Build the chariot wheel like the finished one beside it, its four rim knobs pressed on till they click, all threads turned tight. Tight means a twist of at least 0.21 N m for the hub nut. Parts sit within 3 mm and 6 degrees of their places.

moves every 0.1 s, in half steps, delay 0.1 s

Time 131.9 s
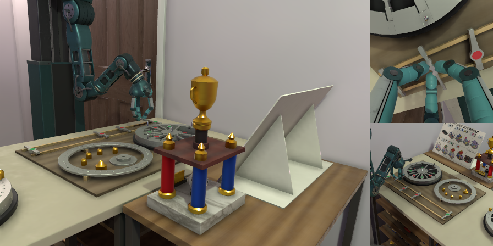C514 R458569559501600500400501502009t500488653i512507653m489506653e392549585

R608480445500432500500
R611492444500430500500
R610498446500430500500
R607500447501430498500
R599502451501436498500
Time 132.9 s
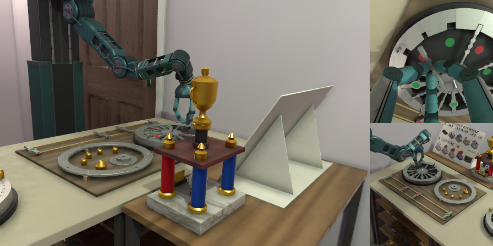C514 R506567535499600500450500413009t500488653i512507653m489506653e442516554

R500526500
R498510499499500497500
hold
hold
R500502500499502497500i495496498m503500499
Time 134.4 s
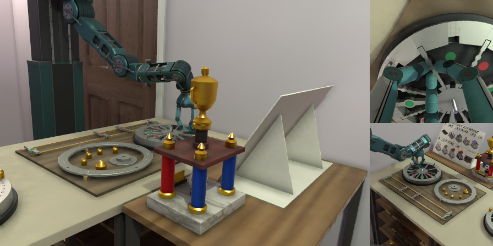C514 R508575534503600499452500412009t500488653i512507654m489506653e441517554

Ri494496497m503500499
Rt500502499i496497498m502500499
Rt500501500i499499500m501500500
Rt500499500i501500500m499500500
Rt500498500i501501500m499501500
Rt500498500i501501500m498501500
Rt500497500i502501500m497502500
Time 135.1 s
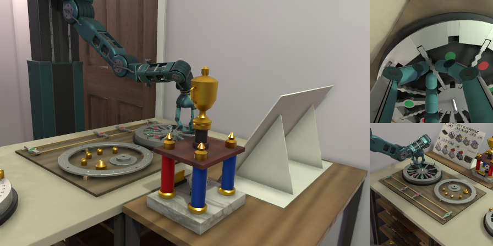C514 R508575534503600499452500412012t500487653i514508654m488507653e441517554

Rt500495500i505503499m495503500
Rt500494500m495503500
Ri503502499
Ri501500499
R500496500
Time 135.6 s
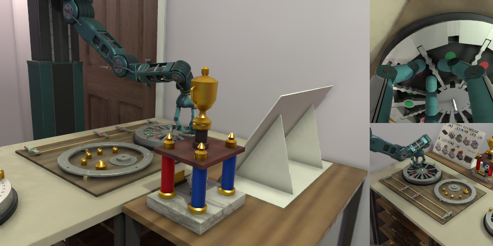C514 R508575534503600499452500412024t500480653i518510653m483510653e441517554

R499480502
R495466506
R477466529500506500500
R455476554502512501500
R435488575501514503500
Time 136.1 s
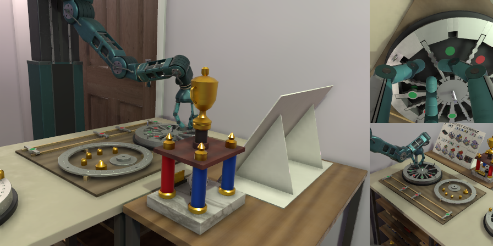C514 R506570536504600498451501413025t500479653i518510652m482510653e439520556

R426496586501516503500
R421500590501518503500
R421502590503518504500
R422502588503518504500
R426500586503518504500
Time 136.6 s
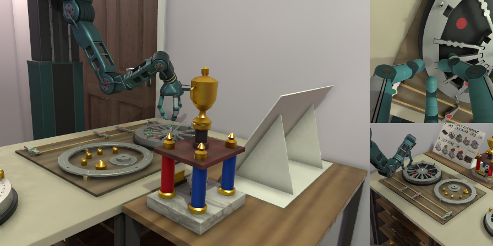C514 R488568558502600499438500421025t500479653i518510652m482510653e422539571

R430502581501516503500
R439506572501514503500
R452518556502512501500
R464528540502510501500
R479534523
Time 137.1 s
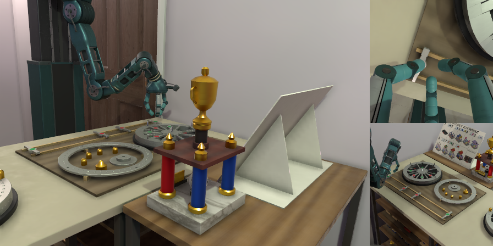C514 R471570577501600499428500431025t500479653i518510652m482510653e404547583

R494532508
R500520500
R501508498
hold
hold
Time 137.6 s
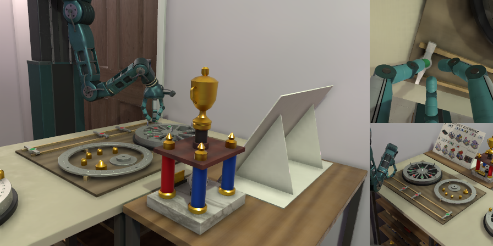C514 R468576580500600500426500432025t500479653i518510652m482510653e399549585

Rt500489500i493496500m507496500
Rt500488500
hold
hold
hold
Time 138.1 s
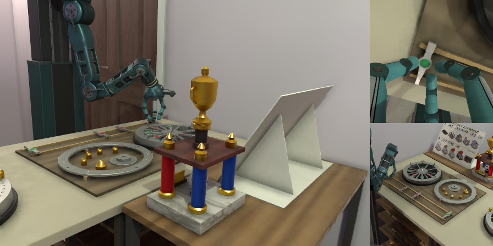C514 R468576580500600500426500432023t500468653i512507653m488507653e399549585

hold
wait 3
R502504501500508500500
R504510502500514500500
R502516501
R500518500500504500500
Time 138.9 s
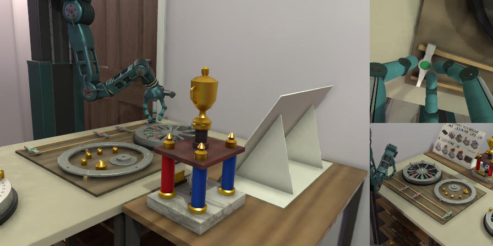C514 R468577581500600500423500437022t500467653i511506652m489506653e398549585

R500516500
R500510500
R500506500
hold
hold
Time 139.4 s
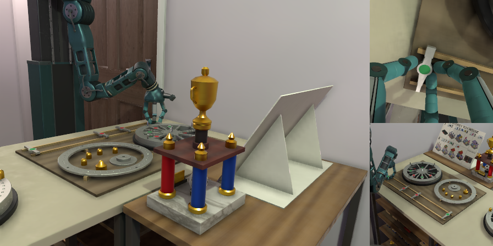C514 R469580581500600500422500437022t500467653i511506652m489506653e396549586

hold
Rt500502501
hold
Rt500503500
Rt500504500
Rt500505499
hold
Rt500505499m502499499
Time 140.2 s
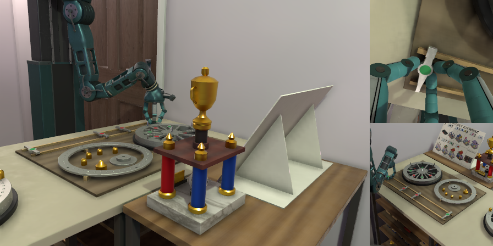C514 R468580581500600500422500437020t500471654i511506652m489507653e396549586

Rt500506499
hold
Rt500507498i499499500m503498498
hold
hold
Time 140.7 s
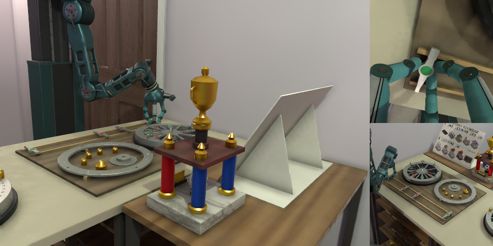C514 R469580581500600500422500437019t500474654i511507653m488507653e396549586

R500480500
R501460494500502500500
R508442475500508500500
R514434454500514500500
R523438427500520500500
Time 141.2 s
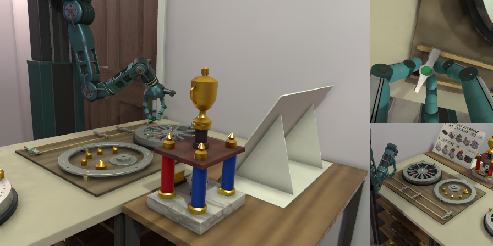C514 R469573579500600500421500439019t500474654i511506653m488507653e400548584

R530452405501526503500
R532470391501530503500
R534486387500530500500
R534496387498530499500
R534498387498532499500
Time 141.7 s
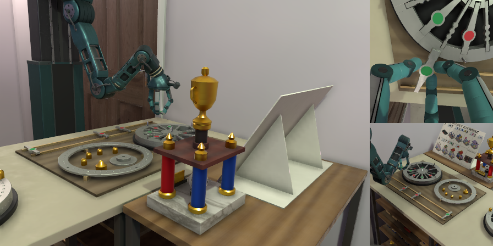C514 R476563554499600501409500459019t500474654i511506653m488507653e413543573

R534498387498532499500
R534500387498532499500
R535500386498532499500
R535502390498530499500
R533506398498528499500
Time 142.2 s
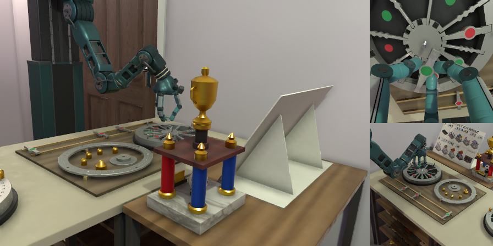C514 R484562528499600501401500484019t500474654i511507653m488507653e422534559

R530514410498526499500
R522528430498520499500
R514540454496512498500
R507542477496506498500
R504534493
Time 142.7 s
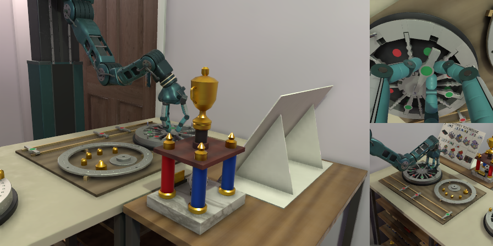C514 R491567505499600501400499506019t500474654i511507653m488507653e427525548

R502520501
hold
hold
hold
R500500500502492501500
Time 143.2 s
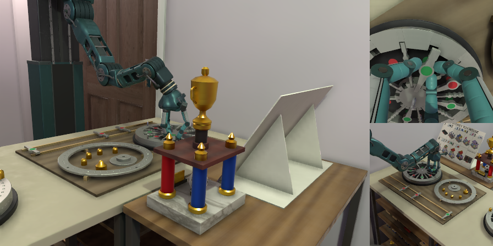C514 R492572503500600500400500507019t500474654i511507653m488507653e427526549

R500502500502484501500
R501504498500486500500
R500506500
R500506500
R499508502
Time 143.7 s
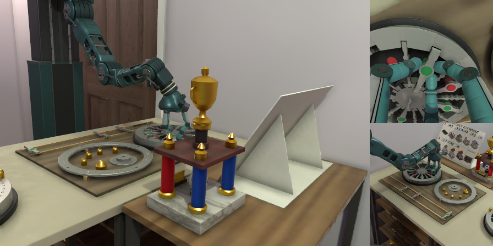C514 R492573503500600500400500499019t500474654i511507653m488507653e427525547

R500508500
R500506500
R500504500
hold
hold
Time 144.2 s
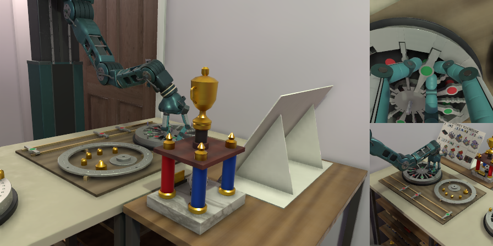C514 R492575503500600500400500499019t500474654i511507653m488507653e427525548

hold
Rt500498499i502501500m501500500
hold
Rt500498499
Rt500498499
Rt500497500
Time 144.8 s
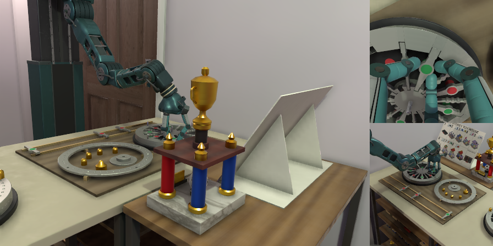C514 R492575503500600500400500499022t500471653i513507653m488507653e427525548

Rt500495501
Rt500494501
hold
Rt500495501
Rt500495501
Rt500495501m499500500
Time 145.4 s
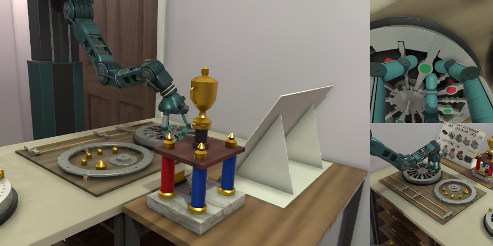C514 R492575503500600500400500499025t500466653i513508653m488507653e427525548

hold
R500496500t500494500
R500480500
R495464502t500494500
R470458510t500498501
R438464520t500504500
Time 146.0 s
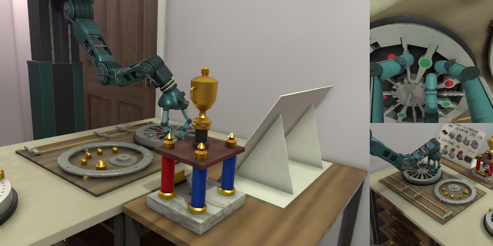C514 R492571503500600500400500499029t500461653i513508653m488507653e427525547

R410476531t500506499
R396490537t500505499
R389500538
R389502538t500502500
R389502538
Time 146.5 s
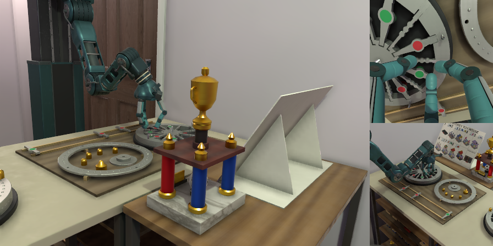C514 R470566510501600500400501499026t500466653i513508653m488507653e413537555

R386502539
R386502539
R389502538
R397508536502498501500
R410518531
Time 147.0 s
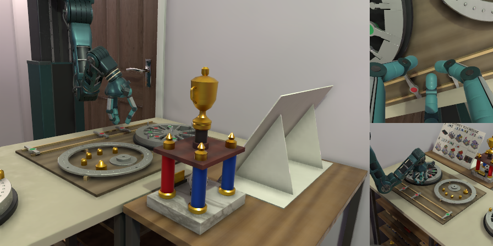C514 R438566521501600500400501499025t500467653i513508653m488507653e396546567

R433530522
R454540515
R476540508
R492534503
R500520500
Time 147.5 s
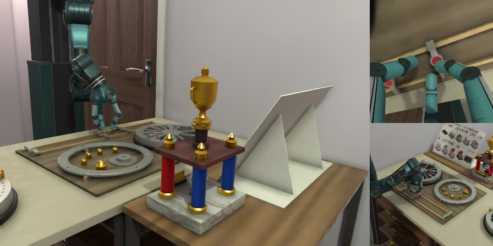C514 R425574526500600500400501498025t500467653i513508653m488507653e387549579

hold
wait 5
R501500498
hold
hold
hold
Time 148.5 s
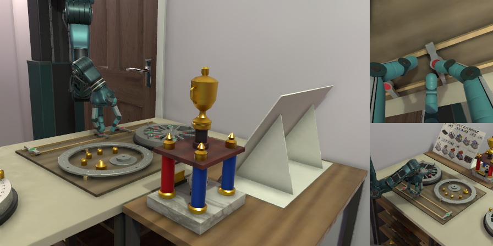C514 R425576526500600500400500498025t500467653i513508653m488507653e387549580

Rt500521500i516509500m502499500
hold
Ri513507499
hold
hold
hold
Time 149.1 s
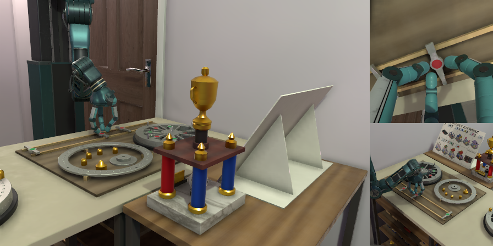C514 R425576526500600500400500498021t500487653i527516653m489506653e387549580

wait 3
R500504500
R500510500499502502500
R499516502
R499518502
R500514500
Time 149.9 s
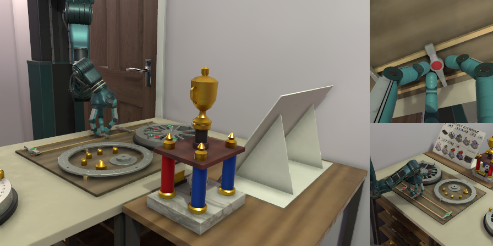C514 R425578526499600500400499499022t500488653i529516652m490506653e387550581

R500510500
R500506500
hold
hold
hold
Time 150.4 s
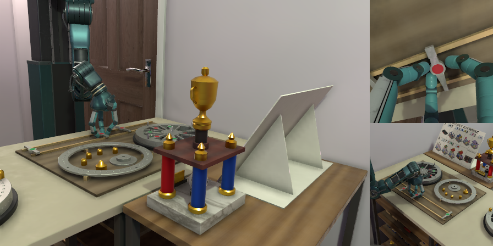C514 R425580526499600500400499499022t500488653i529516652m490506653e386550582

Ri495497501
hold
Ri495497501
Ri494496500
Ri493496500m500500499
Rt500500499i493496498m500500498
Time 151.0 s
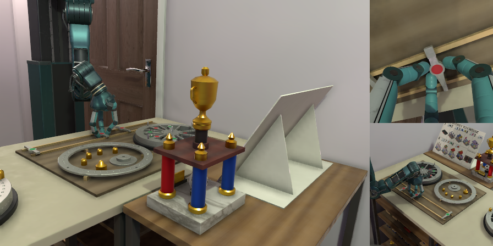C514 R425580526499600500400499499019t500488653i525514654m489506653e386550582

Ri493496498
Rt500501499
Rt500502499m503498499
Rt500503499m505497499
Rt500504500m505497500
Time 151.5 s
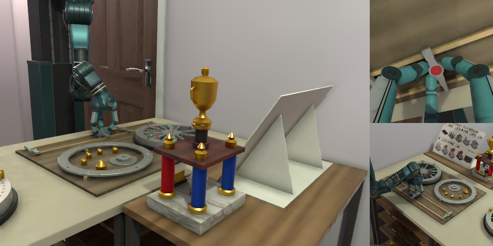C514 R425580526499600500400499499019t500487652i523513654m488507652e386550582

hold
R500496500
R503480499
R508460497
R527442496
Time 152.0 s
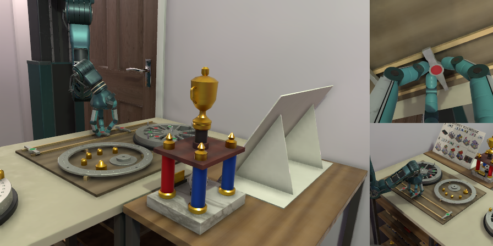C514 R425577526499600500400499499018t500488654i523513654m489507654e386550581

R552432490
R581440487500502500500
R605454483
R616474482
R622486481501502498500
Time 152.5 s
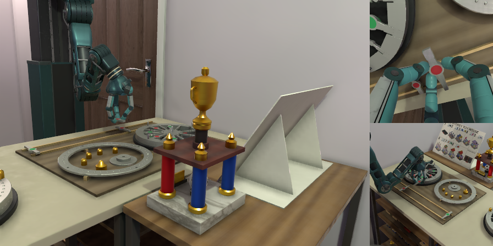C514 R444563523499600500400499500018t500488654i523513654m489507654e396546568

R621496482
R622498481499502497500
R620500480498502499500
R620502480498502499500
R622502481499502497500
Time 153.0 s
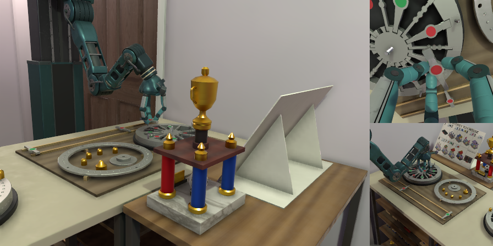C514 R476562518499600500400499502018t500488654i523513654m489507654e415538558

R620502480499502497500
R611506480
R598514482499502497500
R576528487
R552540490
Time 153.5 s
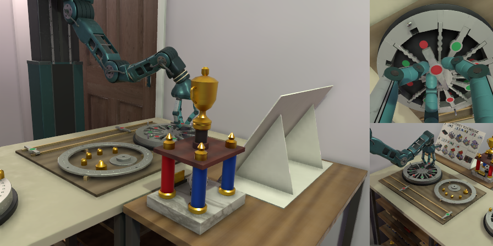C514 R505564514499600501400499503018t500488654i523513654m489507654e434523552

R526544493
R507538495
R499522497
hold
R498502499
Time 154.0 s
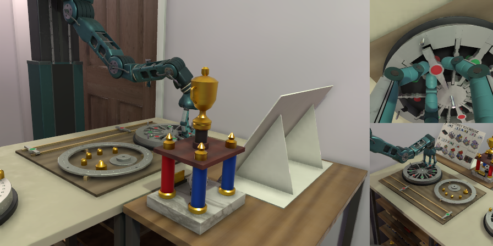C514 R510572513500600500400500504018t500488654i523513654m489507654e438518551

hold
hold
hold
R503502499501502507500
R503504499502502510500
R504504500503500508500
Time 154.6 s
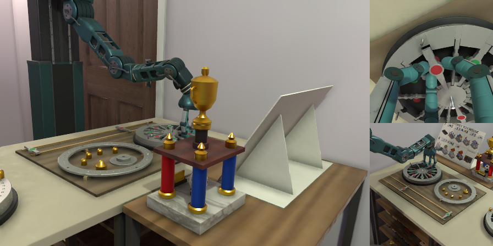C514 R509573512498600501400498504018t500488654i523513654m489507654e439517551

R502508501
R502508501
R499508502
hold
hold
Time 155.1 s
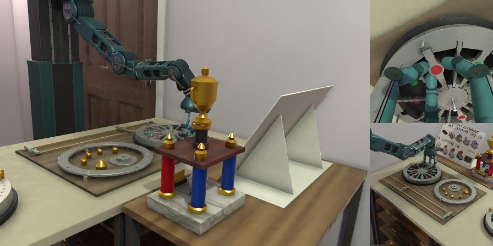C514 R510575512495600502400495504018t500488654i523513654m489507654e441514550

hold
Rt500494499i506503500m500500498
Rm499500499
Rt500494499i506503500m499501499
Rt500497500i502501500m500500498
Rm501499499
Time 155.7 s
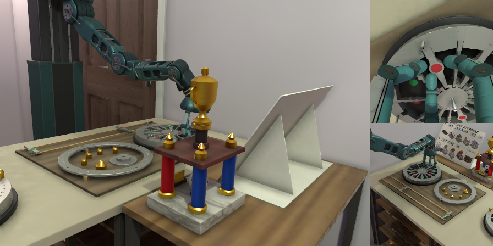C514 R510575513495600502400495504026t500482652i527516654m488507653e441514550

Rt500501501i500500501m501499500
Ri499499501
Ri498499501
Ri497498500
Ri499499500m501499500
hold
Ri501501499m502499500
R500498500
R498480499498500499500m502499500
R492458498496498498500m502499500
R462448490497492496500m501500500
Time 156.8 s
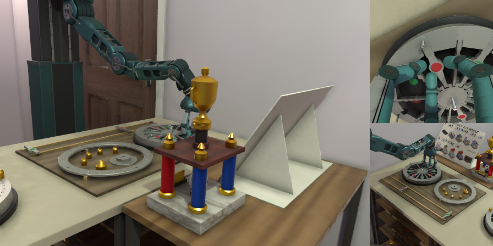C514 R510573513495600501400495504023t500482653i526515654m490506653e441514550

R430452478496486496500t500501500i501501500m499500500
R399470469496486498500t500501499i502501499
R386488465496486503500t500501499
R378500461498488504500
R377502460500490504500t500501500
